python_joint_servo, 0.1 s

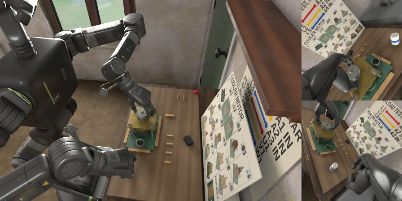R joints 119 81 -108 126 92 -58 11, 394 -274 164, -1 0 -100, 81 58 -1, 9, tips 17 30 106, 18 65 108, 6 43 74, -10 40 66, -21 39 59. L joints 101 25 -96 124 55 -81 83, 407 4 127, 6 5 -100, -94 33 -4, 50, tips 15 -15 124, 24 -79 125, 6 -80 126, -10 -42 58, -22 -41 52. Torso joints 291. Base. Camera 546 -530 744, -13 70 -70, 99 15 -3
right.servo_j([2.071, 1.406, -1.886, 2.193, 1.599, -1.009, 0.187])
right.gripper.move(0.009)
right.move_thumb(0.017, 0.030, 0.106)
right.move_index(0.018, 0.065, 0.108)
right.move_middle(0.006, 0.043, 0.074)
right.move_ring(-0.010, 0.040, 0.066)
right.move_little(-0.021, 0.039, 0.059)
left.servo_j([1.759, 0.443, -1.682, 2.164, 0.964, -1.407, 1.445])
left.gripper.move(0.050)
left.move_thumb(0.015, -0.015, 0.124)
left.move_index(0.024, -0.079, 0.125)
left.move_middle(0.006, -0.080, 0.126)
left.move_ring(-0.010, -0.042, 0.058)
left.move_little(-0.022, -0.041, 0.052)
torso.move(0.291)
base.move(0.000, 0.000, 0.000)

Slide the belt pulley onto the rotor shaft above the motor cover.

right.move_ring(-0.010, 0.040, 0.065)
left.servo_j([1.759, 0.442, -1.682, 2.163, 0.963, -1.407, 1.446])
left.gripper.move(0.059)
left.move_thumb(0.015, -0.011, 0.125)
left.move_index(0.024, -0.084, 0.125)
left.move_middle(0.006, -0.083, 0.126)
left.move_ring(-0.010, -0.041, 0.063)
left.move_little(-0.021, -0.039, 0.057)
